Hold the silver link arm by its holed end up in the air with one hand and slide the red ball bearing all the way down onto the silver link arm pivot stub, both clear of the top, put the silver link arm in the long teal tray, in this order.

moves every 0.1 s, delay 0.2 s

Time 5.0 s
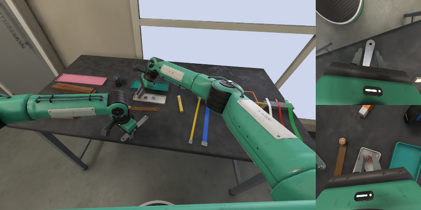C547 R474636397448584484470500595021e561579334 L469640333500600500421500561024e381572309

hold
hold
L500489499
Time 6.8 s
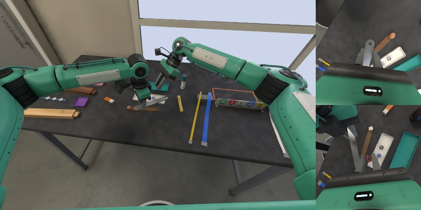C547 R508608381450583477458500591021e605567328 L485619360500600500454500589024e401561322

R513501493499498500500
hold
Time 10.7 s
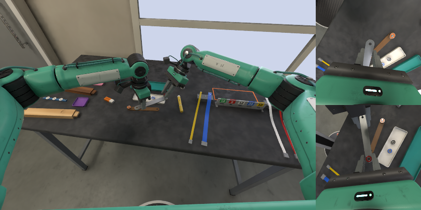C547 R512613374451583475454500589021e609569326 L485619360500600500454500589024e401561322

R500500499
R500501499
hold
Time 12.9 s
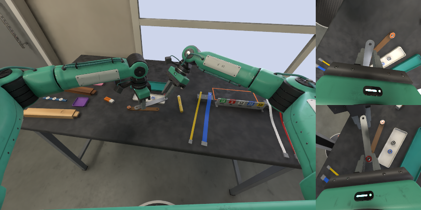C547 R513613375448581473454500589021e610570326 L485619360501600500455500589024e400561322

hold
R499500498 L500499498500500500500
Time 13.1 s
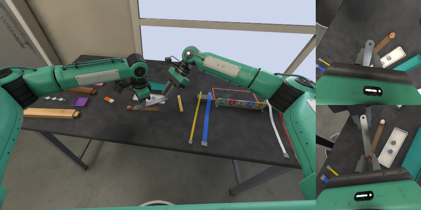C547 R513614374448581473454501589021e610570326 L485619360501600500455500589024e400561322

R499500499
hold
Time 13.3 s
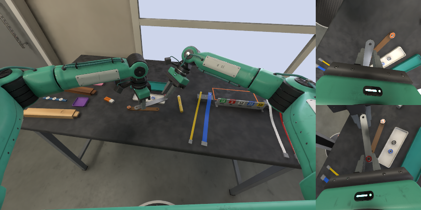C547 R513614374448581473454501589021e610570326 L485619360500600500455500589024e400561322

L500498499
R499500498
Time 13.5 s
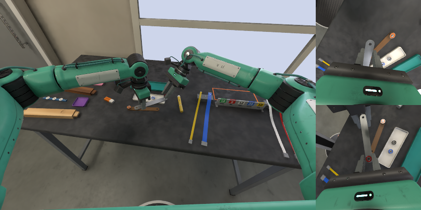C547 R512614374448581473454501589021e609570326 L485619360500600500455500589024e400561322

R500500498
R500501499
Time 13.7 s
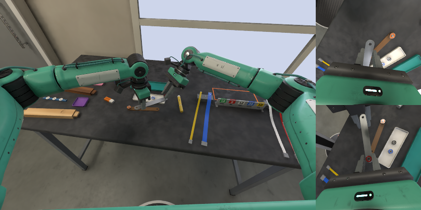C547 R512614374448581473454501589021e609570326 L485619360500600500454500589024e400561322

hold
R500500499
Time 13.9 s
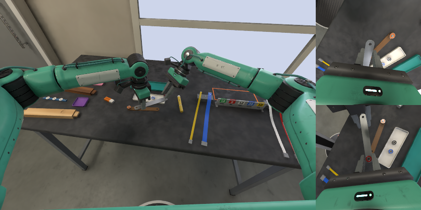C547 R513614374448581473454501589021e609571326 L485619360500600500455500589024e401561322

R500500499
hold
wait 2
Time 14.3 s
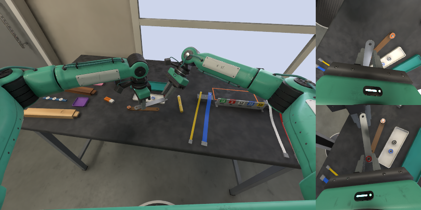C547 R513615374448581473454501589021e609571326 L485619360500600500454500589024e401561322

hold
R500497499500500502500
R501496499499500503500
R501496499499500503500
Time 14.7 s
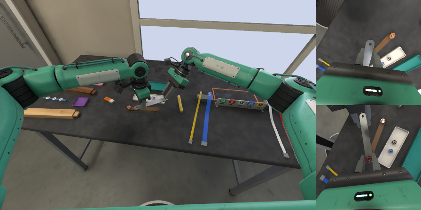C547 R513615374448581473454501589021e609571326 L485619360500600500454500589024e401561322

L500499499
hold
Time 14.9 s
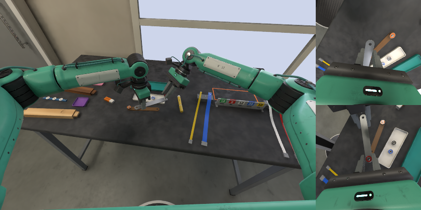C547 R513614374446580472454500589021e610571325 L485619360500600500455500589024e400561322

hold
hold
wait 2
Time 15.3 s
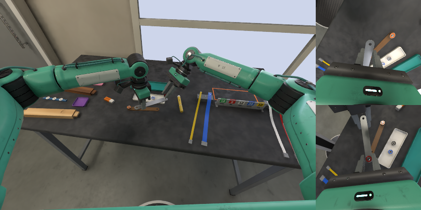C547 R513614374446579472454500589021e610572325 L485619360500600500455500589024e400561322

R500500499
R500501498500500499500
R500501498
R499501498
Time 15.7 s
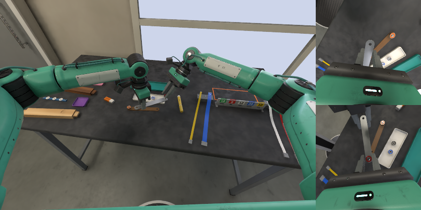C547 R513614374446579472454500589021e610572325 L485619360500600500455500589024e400561322

hold
hold
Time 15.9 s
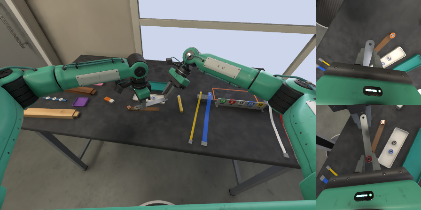C547 R513615374446580472454501589021e610572325 L485619360500600500455500589024e400561322

hold
R499500498
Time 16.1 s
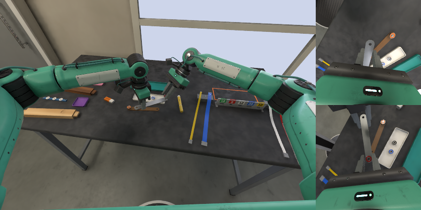C547 R513615374446580472454501589021e610572325 L485619360500600500455500589024e400561322

hold
hold
R500500499
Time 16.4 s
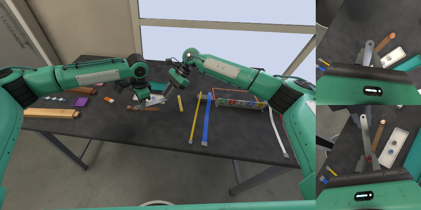C547 R513615374446580472454501589021e610572325 L485619360500600500455500589024e400561322

hold
R500501499
hold
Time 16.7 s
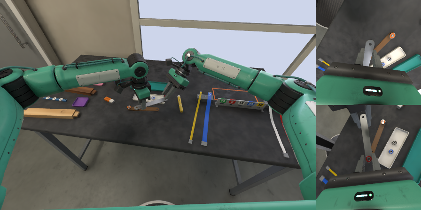C547 R513615374446580472454501589021e610572325 L485619360500600500455500589024e400561322

hold
hold
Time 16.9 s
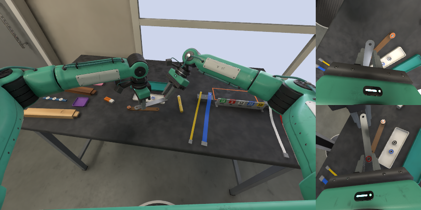C547 R513616374446580472454501589021e610572325 L485619360500600500455500589024e401561322

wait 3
R500500499500500501500
hold
hold
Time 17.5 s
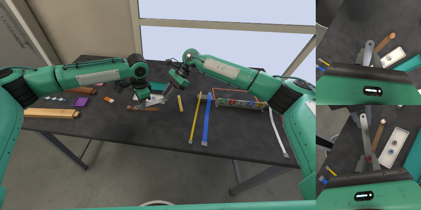C547 R513616374446579472454501589021e610572325 L485619360500600500455500589024e401561322

hold
R499500498
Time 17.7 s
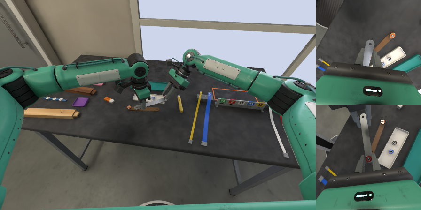C547 R513616374445579472454500589021e610573325 L485619360500600500455500589024e401561322

R499501498
hold
R500501499
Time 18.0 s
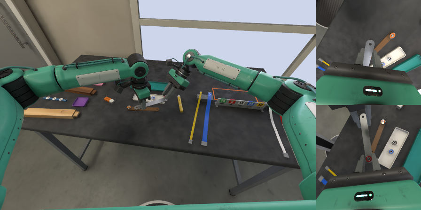C547 R513616374446579472454500589021e610573325 L485619360500600500455500589024e401561322

hold
hold
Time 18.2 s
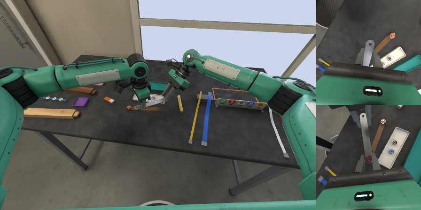C547 R513616374446579472454500589021e610573325 L485619360500600500455500589024e401561322

hold
R500499499499500502500
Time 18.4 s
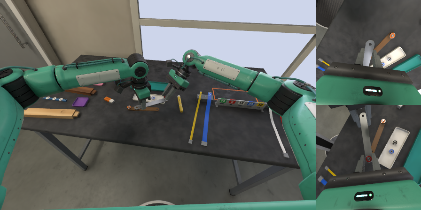C547 R513617374446579472454500589021e610573325 L485619360500600500455500589024e401561322

R500499499499500503500
R500500499499500503500
